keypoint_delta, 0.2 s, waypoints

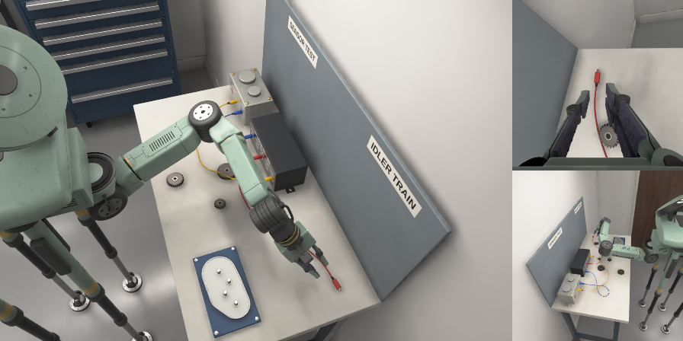R 201 989 404, 59 79 -18, -74 44 -51, 27. Base. Camera 1073, 3 81 59, 100 -4 0

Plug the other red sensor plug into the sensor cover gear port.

R510500498493507501491505501
